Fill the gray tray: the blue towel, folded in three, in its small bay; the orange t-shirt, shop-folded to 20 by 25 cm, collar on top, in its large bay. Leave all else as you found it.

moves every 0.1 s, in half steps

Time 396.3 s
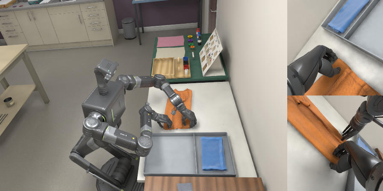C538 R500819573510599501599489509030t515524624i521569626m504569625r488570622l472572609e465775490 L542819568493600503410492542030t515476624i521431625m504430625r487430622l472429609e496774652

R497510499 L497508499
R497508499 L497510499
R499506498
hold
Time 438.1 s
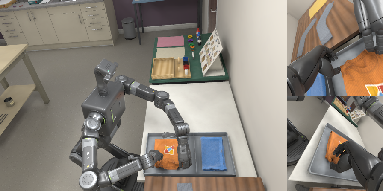C538 R478803483503600509532490594030t515524624i521569625m504570626r487569622l472572609e400762430 L519804478500599513502487599030t515476624i521431625m504430625r488430622l472429610e500753571

R496442506491530504500 L504442509494474501500e519452524
R494450507495534504500 L507448517496472500500
R496450506496534502500 L511450526497470499500
R497452508497534503500 L513452536497470499500
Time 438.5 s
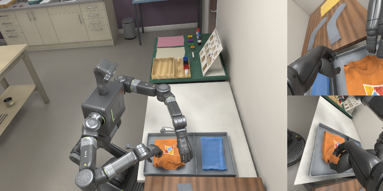C538 R477794483502600504549496587030t515524624i521569625m504570626r487569622l472572609e397757428 L520795480499600509486491599030t515476624i521431625m504430625r488430622l472429610e504745577

R498452510497534503500 L516454543497470499500e520478542
R498456512495534504500 L518456551497470499500
R497458512495534504500 L520456557498470501500
R497460514495534504500 L522460562498470501500
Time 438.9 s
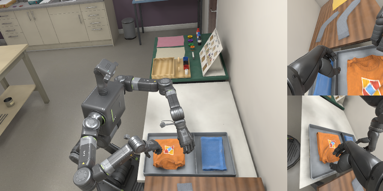C538 R477785485500600501570500572030t515524624i521569625m504570626r487569622l472572609e397753428 L524785490498600507463493593030t515476624i521431625m504430625r488430622l472429610e508740588

R497462514497534503500 L524462570497470499500
R498468516497534503500e513482499 L526464576497470499500
R499472513496532502500 L526470576497472499500
R499482509496522502500 L518480551500482500500
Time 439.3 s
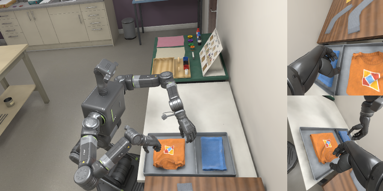C538 R477778487498600499584503554030t515524624i521569625m504570626r487569622l472572609e399750428 L529779504497600504445495583030t515476624i521431625m504430625r488430622l472429610e511736601

L506492524
hold
R498498501
hold
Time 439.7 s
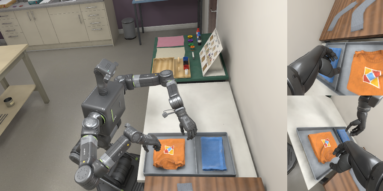C538 R477778487497600498587503550030t515524624i521569625m504570626r487569622l472572609e400749428 L530778506497600505443494582030t515476624i521431625m504431625r488430622l472429610e511736603

R493494499500502500500 L489500505498502501500t500506500i500493500m500494500r500494500l500493500
R486490487500506500500 L469506509497508499500t500512500i500488500m500488500r500488500l500488500e502498514
R473484468500512500500 L444516511497514499500t500516500i500484500m500484500r500487500l500484499
R463480455500518500500 L422526511497520497500t500518500i500483500m500483500r500485500l500485498
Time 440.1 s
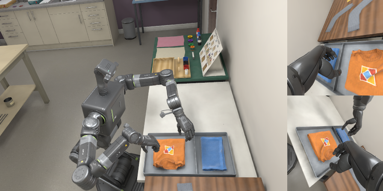C538 R475777485497600498588503548030t515524624i521569625m504570626r487569622l472572609e395748427 L527779507497600504445495584047t515484624i521422625m504422625r488422622l472419610e511736605

R459478450500522500500 L413536511495524498500r500488500
R463480455500522500500 L416544512495524498500
R469484463498518501500 L429550511495522498500l500498499
R477488471498514501500 L436560508497520499500e501530508
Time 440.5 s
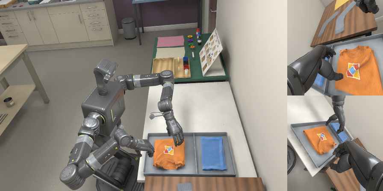C538 R468773476497600499594503535030t515524624i521569625m504570626r487569622l472572609e382745428 L511787509499600501459499591076t515499624i521408625m504408625r488408622l472407608e512741609

R481490476500510500500 L442568507498518501500
R483492481500508500500 L448570505498516501500
R485494485500506500500 L459572505498514501500
R491494493500504500500 L476566504499510498500
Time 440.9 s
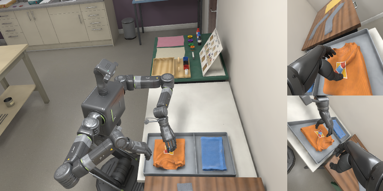C538 R464771470497600499596503528030t515524624i521569625m504570626r487569622l472572609e376744429 L499802509500600500471500596076t515499624i521408625m504408625r488408622l473408608e512749610

R497496497500504500500 L488556503500506500500
L496548502500504500500
L499538503
L499528503e499512498
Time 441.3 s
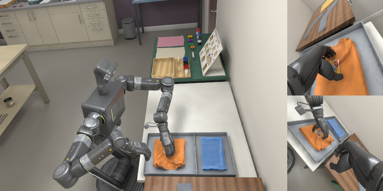C538 R463771469497600499597503526030t515524624i521569625m504570626r487569622l472572609e375743429 L497813510500600500474500597076t515499624i521408625m504408625r488408622l473408608e511756610

L499514503
hold
hold
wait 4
L501500502
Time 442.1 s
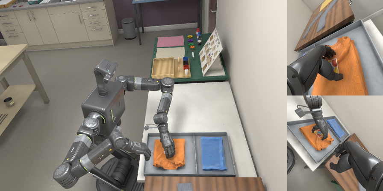C538 R463771469497600499597503526030t515524624i521569625m504570626r487569622l472572609e375744429 L497815510500600500474500597076t515499624i521408625m504408625r488408622l473408608e511756610

L501504502
L499506503
L498506501
L498506501
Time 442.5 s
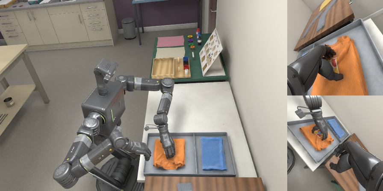C538 R463771469497600499597503526030t515524624i521569625m504570626r487569622l472572609e375744429 L498816510500600500474500597076t515499624i521408625m504408625r488408622l473408608e511757610

L499508503
L499508503
Lt500499501
hold
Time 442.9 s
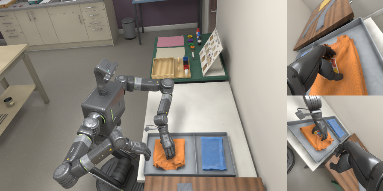C538 R463771469497600499597503526030t515524624i521569625m504570626r487569622l472572609e375744429 L497817509500600500474500597076t515499624i521408625m504408625r488408622l473408608e511758609

hold
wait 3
Lt499505500i500496500m500495500r500495500l500494498
L500500500t499509499i500492500m500492500r500492500l500493497
L499500498t499510499l500493497
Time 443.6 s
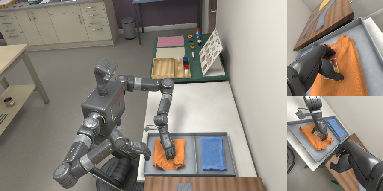C538 R463771469497600499597503526030t515524624i521569625m504570626r487569622l472572609e375744429 L498817509500600500474500597087t515504625i521402625m504402625r488402622l473404607e511758609

L501500497t500508499l499495498
L501500497t500505499
L501500497t501503499
L499500498
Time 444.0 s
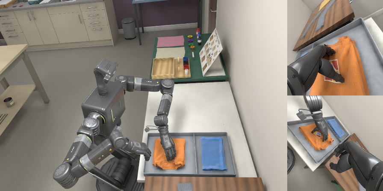C538 R463771469497600499597503526030t515524624i521569625m504570626r487569622l472572609e375744429 L498817508500600500474500597095t515510624i521400625m504400625r488400622l472400605e511758608

Lt501501500
Lt501499500
hold
L499500503t501498500
Lt501497501
hold
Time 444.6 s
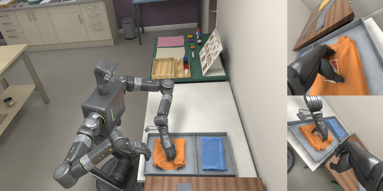C538 R463771469497600499597503526030t515524624i521569625m504570626r487569622l472572609e375744429 L498817508500600500474500597095t515509623i521400625m504400625r488400622l472400605e511758608

Lt501496501
hold
Lt501496501
hold
Lt500496501
L501498502
hold
L500494500
L500486500
